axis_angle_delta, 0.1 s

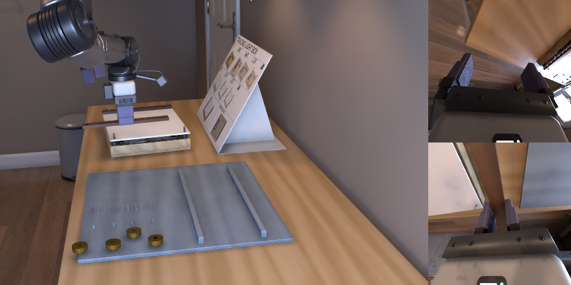R 159 -235 125, 1 0 -100, 9 -100 0, 23. L 59 387 114, 15 -31 -94, 42 -84 34, 94. Base. Camera 167 -1682 521, 14 94 -31, 99 -16 -3

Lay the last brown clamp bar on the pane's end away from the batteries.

right position: 0.9 1.3 -0.6; gripper: 0.0
